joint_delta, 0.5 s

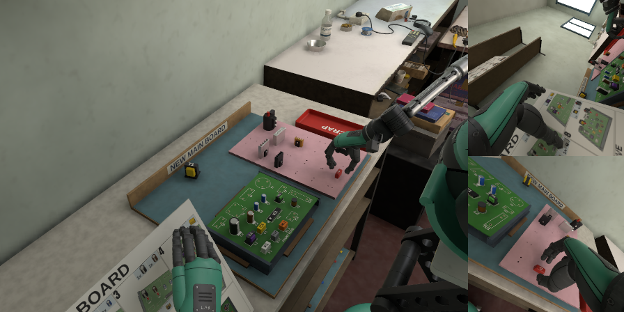R joints 53 73 -96 132 8 -58 88, 353 -210 64, 3 1 -100, 100 0 3, 29, tips 15 25 124, 23 68 125, 6 69 125, -10 40 66, -21 39 60. L joints 113 113 -140 109 8 43 30, 397 362 220, 74 -33 -59, -27 65 -71, 96, tips 15 12 123, 21 -106 124, 4 -106 125, -13 -107 122, -28 -104 102. Torso joints 330. Base. Camera 106 604 765, 48 -61 -63, -80 -60 -3

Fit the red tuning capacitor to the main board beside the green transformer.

R480486493477460507515491t500503500i500499500m500498500r500499500l500500499 B500500500
